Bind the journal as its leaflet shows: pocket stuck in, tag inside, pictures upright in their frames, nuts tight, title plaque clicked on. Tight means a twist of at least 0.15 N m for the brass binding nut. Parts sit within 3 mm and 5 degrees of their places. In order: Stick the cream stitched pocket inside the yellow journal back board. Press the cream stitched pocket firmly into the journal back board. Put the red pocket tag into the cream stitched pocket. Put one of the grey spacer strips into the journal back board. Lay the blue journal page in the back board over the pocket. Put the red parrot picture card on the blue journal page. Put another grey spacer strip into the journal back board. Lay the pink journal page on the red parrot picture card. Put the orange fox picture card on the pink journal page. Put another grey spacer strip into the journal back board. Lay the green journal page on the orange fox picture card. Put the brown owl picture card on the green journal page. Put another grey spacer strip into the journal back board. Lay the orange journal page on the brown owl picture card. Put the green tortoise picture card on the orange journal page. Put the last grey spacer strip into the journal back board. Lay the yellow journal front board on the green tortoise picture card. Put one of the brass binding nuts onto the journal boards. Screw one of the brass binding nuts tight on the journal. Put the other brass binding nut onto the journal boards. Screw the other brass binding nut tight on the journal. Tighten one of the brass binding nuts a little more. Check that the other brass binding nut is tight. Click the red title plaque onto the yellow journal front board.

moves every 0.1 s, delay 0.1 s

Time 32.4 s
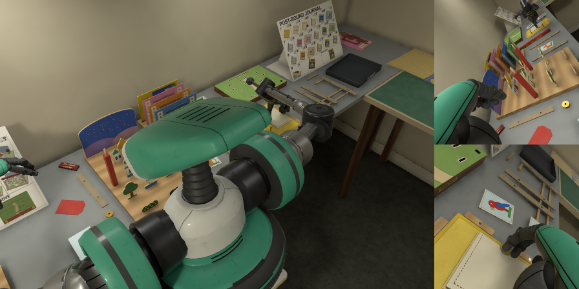C543 R563740556501600501576498565070t515503624i524589625m506588625r490540566l479539560e576674461 L364683404515597521443526422096t515512623i521394624m504394625r487393622l472396602e381691324

R512498486499504501500t500504500i500494500m500495500r500500501
R513499485499504501500t500504500
R513499485500504500500t500504500m500496500
R514499485500504500500t500507500i500496500m500497500r500500499
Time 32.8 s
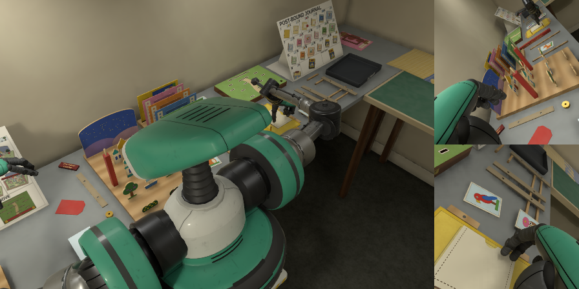C543 R568739551500600501580499560055t515511625i524580625m506581625r490540566l479539560e580669459 L364683404515597521443526422096t515512623i521394624m504394625r487393622l472396602e381691324

R514500485499504500500t501521497i499490499m500490498r500500497l500500498
R512501487499504501500t500501500i500501500m501500500r500500499l499500500
R510502489499503501500r500500501
R506505493l500500501
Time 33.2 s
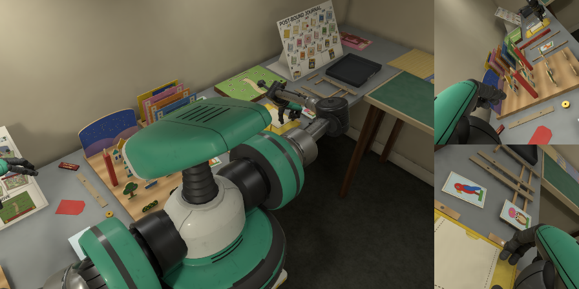C543 R573739545500600500583500555034t516524623i523573625m506575624r490540564l479539559e584663456 L364683404515597521443526422096t515512623i521394624m504394625r487393622l472396602e381691324

R503508497500501500500
R500509500
R500507500
R500504500
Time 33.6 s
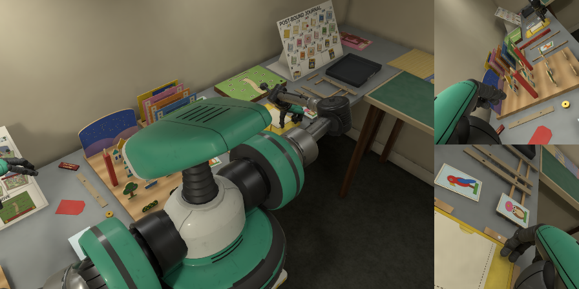C543 R575742543500600500584500554049t515515625i524579625m507579625r490540566l479539560e584663455 L364683404515597521443526422096t515512623i521394624m504394625r487393622l472396602e381691324

hold
hold
R499500501
R497500503
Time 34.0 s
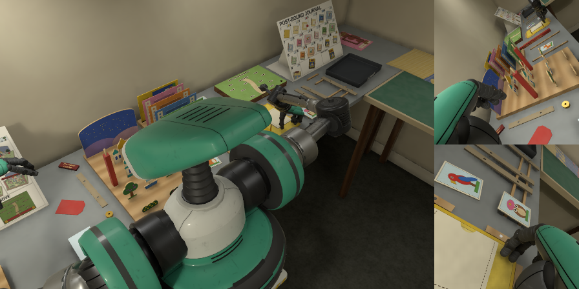C543 R575743543500600500584500554050t515515625i524579625m507579625r490540566l479539560e584663455 L364683404515597521443526422096t515512623i521394624m504394625r487393622l472396602e381691324

R496500503m499500500
R497500503
R497500502
R497500501
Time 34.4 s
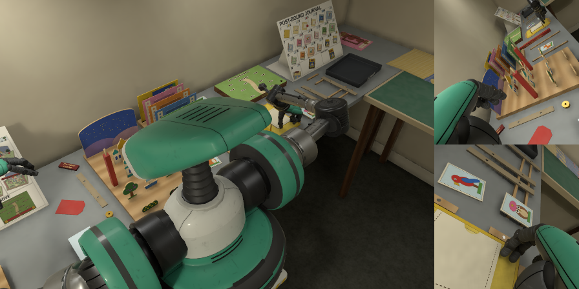C543 R573743544500600500584500554050t515515624i524579625m506579625r490540566l479539560e583665456 L364683404515597521443526422096t515512623i521394624m504394625r487393622l472396602e381691324

hold
Rt500499500
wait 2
R499500500i500499501
R498500501t501499500
hold
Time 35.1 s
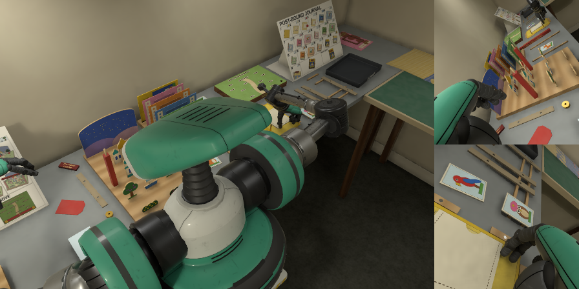C543 R573743544500600500584500554050t515515624i524580626m506579625r490540566l479539560e583665456 L364683404515597521443526422096t515512623i521394624m504394625r487393622l472396602e381691324

R497501501
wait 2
Ri501498499
hold
Rt502498500
R499501500i501497500
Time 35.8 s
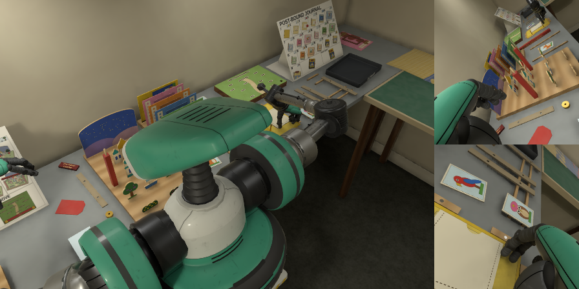C543 R572743544500600500584500554050t514515624i523580625m506579625r490540566l479539560e583666456 L364682404515597521443526422096t515512623i521394624m504394625r487393622l472396602e381691324

R501501500t503498500
R502499499
R503495498i501497500
R503491502499499501500
R502487508498497502500t501500500i500501500
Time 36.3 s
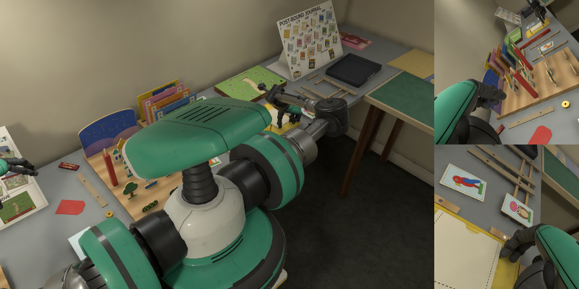C543 R573742544500600500584500554050t516513624i524578625m506579625r490540566l479539560e583664456 L364683404515597521443526422096t515512623i521394624m504394625r487393622l472396602e381691324

R500487516497494504500t499501500
R500489522496492506500t498501500i499502500
R500492523496493506500
R500495519497494505500i500501500
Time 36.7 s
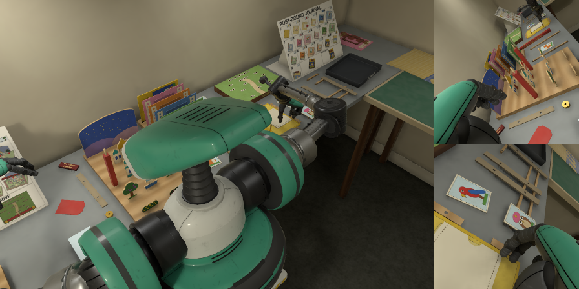C543 R573737549495600496580507560050t516513624i524578625m506579625r490540566l479539560e582666457 L364683403515597521443526422096t515512623i521394624m504394625r487393622l472396602e381691324

R500497512498496503500
R500498505
hold
hold
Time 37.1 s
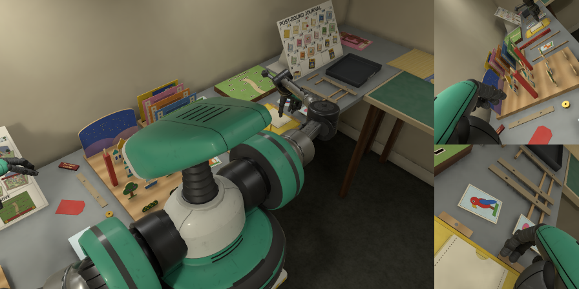C543 R573736555490599492576513564050t515514624i524579625m506579625r490540566l479539560e578671460 L364683404515597521443526422096t515512623i521394624m504394625r487393622l472396602e381691324

hold
hold
Rt500498501i499504501m500495499
Rt500490501i497513501m499483489
Rt500481500i495518500m499470471
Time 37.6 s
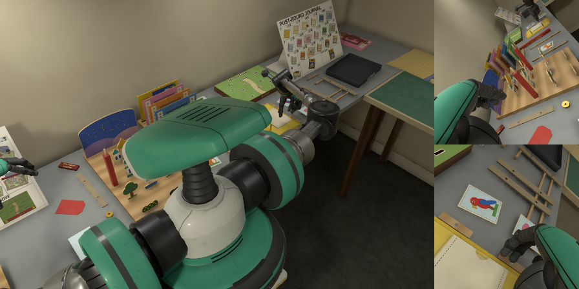C543 R573736555490599492576513564051t515513624i524580626m506578625r490540566l479539560e578670460 L364683404515597521443526422096t515512623i521394624m504394625r487393622l472396602e381691324

Rt500478498i494518498m500471458
Rt500484497i494514497m501485465
Rt500492498i498508498m501495483
Ri498503499m501498493
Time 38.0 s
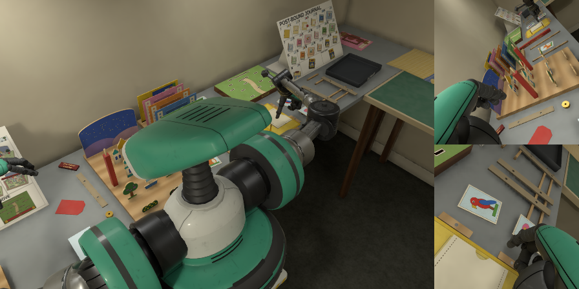C543 R573736555490599492576513564067t515491624i517602625m505545583r490540566l479539560e578670460 L364683404515597521443526422096t515512623i521394624m504394625r487393622l472396602e381691324

Rm500499496
Rt500499500
Rt500506502i499494502
R500500500t500513502i500487502
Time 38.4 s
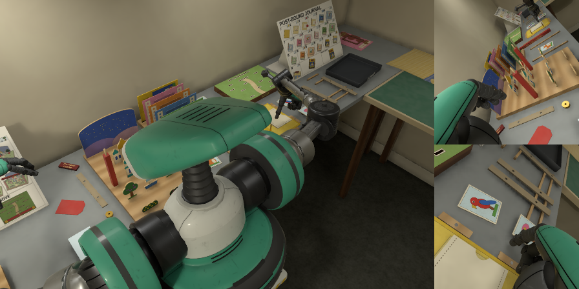C543 R573736555490599492576513564071t515488623i515605624m506543575r490540566l479539560e578670460 L364683404515597521443526422096t515512623i521394624m504394625r487393622l472396602e381691324

R500502500t500515500i500484498
R500503500t500512497i500489496
R500503500t500509492i500491489
R500503500t501511485i501490485
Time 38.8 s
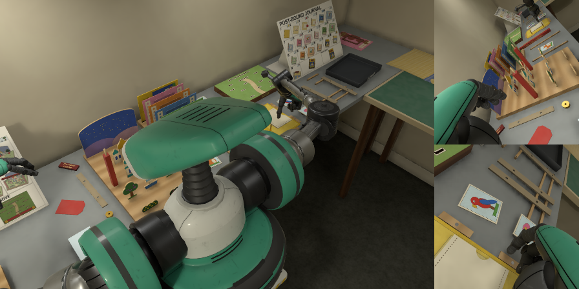C543 R573737555490599492576513564047t515504624i515588623m506543575r490540566l479539560e578671460 L364683404515597521443526422096t515512623i521394624m504394625r487393622l472396602e381691324

R500504500t501509485i501489487
R501504500t501508490i501497493
R501504500i500497498
R500503500t500503499
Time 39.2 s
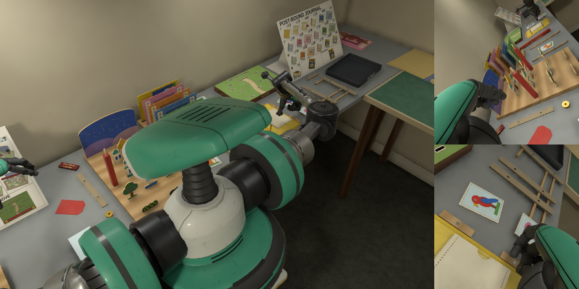C543 R573738555490599492576513564029t516516608i516576608m506543575r490540566l479539560e577671460 L364683404515597521443526422096t515512623i521394624m504394625r487393622l472396602e381691324

R499504499t500503499i500497499m500500499r500500499
R500504499t500501500i500499500r499500500
R500504500r499500500
R500503500r500500501
